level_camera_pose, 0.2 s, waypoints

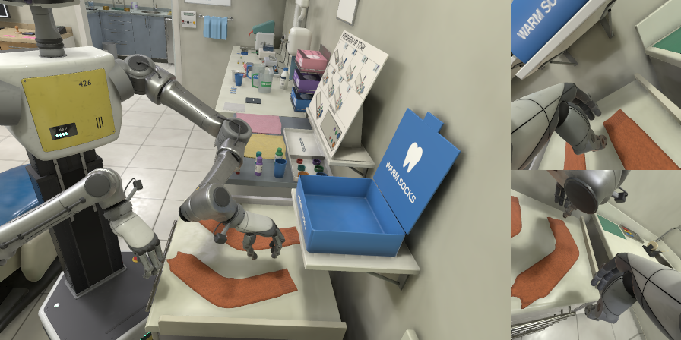R -232 647 564, -1 100 0, 81 1 -58, 38, tips 14 24 135, 25 77 135, 6 78 135, -11 78 131. L 74 646 615, 18 98 5, -97 18 -18, 38, tips 14 -23 134, 25 -76 136, 6 -78 135, -11 -78 131. Base. Camera 1562, 4 52 85, 100 -8 0
R442662391499600500581501442038t500500500i500500500m500500500r500500500 L519662404518598505403518482038t500500500i500500500m500500500r500500500 B500500500

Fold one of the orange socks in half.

R449669398500600500582500443038t500500499 L523669403517598505405518475038i500499500
